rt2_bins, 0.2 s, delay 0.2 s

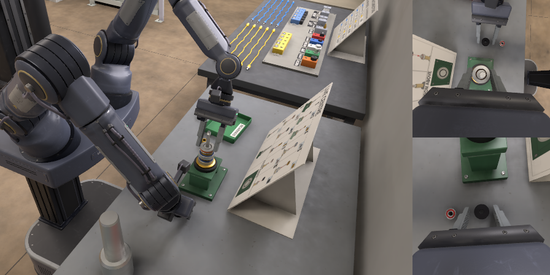R 483 -142 17, 0 50 -87, 100 0 0, 54. L 497 4 146, 0 -50 -87, -100 -1 0, 41. Base. Camera 715 -659 747, -25 73 -64, 92 38 8

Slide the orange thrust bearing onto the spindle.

0 129 128 128 128 128 128 223 128 128 128 128 128 128 116 128 128 128
